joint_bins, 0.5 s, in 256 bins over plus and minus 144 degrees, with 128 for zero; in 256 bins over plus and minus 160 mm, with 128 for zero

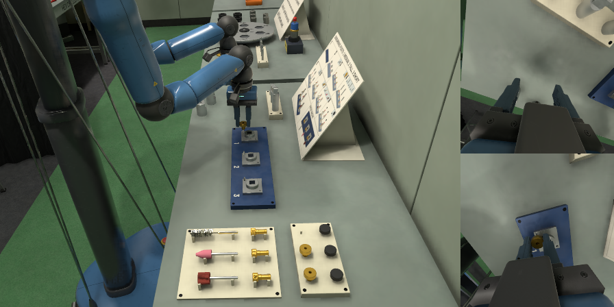R joints -30 5 95 0 -101 -40, 418 -21 65, 0 0 -100, 94 -34 0, 25. L joints 0 1 105 0 -106 0, 439 216 89, 0 0 -100, 0 -100 0, 69. Torso joints 809. Base. Camera 131 -1085 707, 18 80 -57, 97 -25 -5

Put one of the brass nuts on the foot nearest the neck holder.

128 128 127 128 129 128 0 128 128 128 128 128 128 188 128 128 128 128
